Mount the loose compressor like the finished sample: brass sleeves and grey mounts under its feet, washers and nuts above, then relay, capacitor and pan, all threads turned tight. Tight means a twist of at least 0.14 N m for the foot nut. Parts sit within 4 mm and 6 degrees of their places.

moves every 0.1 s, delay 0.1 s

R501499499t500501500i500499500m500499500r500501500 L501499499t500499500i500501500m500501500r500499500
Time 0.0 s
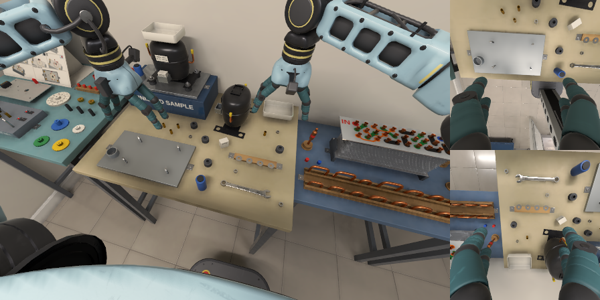C553 R537581350499600500403499523112t519434631i519566631m481566631r481434631e582536289 L444579341500600500597500477112t519566631i519434631m481434631r481566631e387536291

Rt500512500i500488500m500488500r500512500 L496500495500496500500t500488500i500512500m500512500r500488500
L490502490500491500500
R501498498t500511499i500489499m500489499r500511499 L478505481500482500500t500489500i500511500m500511500r500489500
Rt500511499i500490499m500490499r500510499 L465509471500472500500t500489500i500511500m500511500r500489500
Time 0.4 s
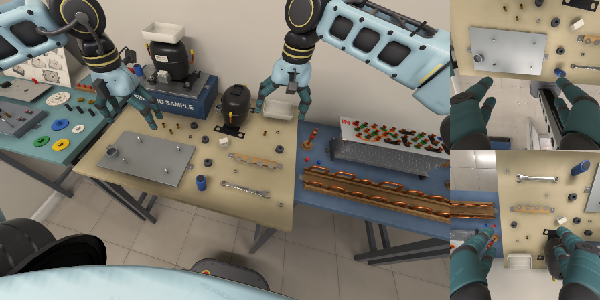C553 R537581350499600500403500523097t519444632i519557632m481557632r481443632e582536289 L443579340500600500598500480098t519556631i519443632m481443632r481558632e386537290

Rt500512500i500489500m500489500r500511500 L456511464500464500500t500489500i500511500m500511500r500489500
R500499498t500513500i500488500m500488500r500512500 L452513461500460500500t500489500i500511500m500511500r500489500
Rt500513500i500488500m500488500r500512500 L456512463500463501500t500489500i500511500m500511500r500489500
Rt500512500i500488500m500488500r500512500 L464510470499470501500t500489500i500511500m500511500r500489500
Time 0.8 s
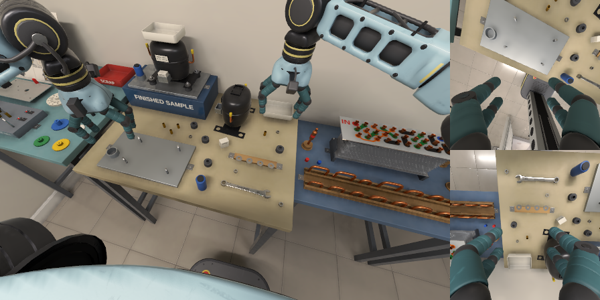C553 R537581350499600500403500523067t519460631i519543631m481543631r481457631e583536290 L428583329501600501598499520069t519542631i519456631m481456631r481544631e378547278

Rt500512500i500488500m500488500r500512500 L476506479499479501500t500489500i500511500m500511500r500489500
Rt500512500i500488500m500488500r500512500 Lt500488500i500511500m500511500r500488500
Rt500510500i500488500m500488500r500512500 L495501494t500488500i500512500m500512500r500488500
Rt500505500i500489500m500489500r500511500 Lt500494499i500512499m500512499r500488499
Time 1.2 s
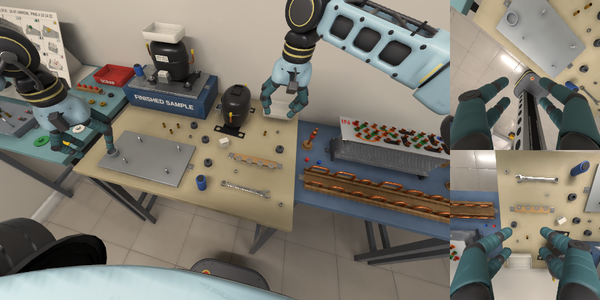C553 R537581350499600500403500523038t519475631i519529631m481529631r481471631e582536290 L421585323500600500591499541042t519527632i519469632m481469632r481531632e375556267

Rt500503500i500495500m500495500r500505500 Lt500495499i500506499m500506499r500494499
Ri500498499m500498499r500502499 Lt500499500
Rt500507498i500491497m500491497r500509497 Lt500492498i500510497m500510497r500490497
Rt500501500i500498500m500498500r500502500 Lt500499500i500501500m500501500r500499500
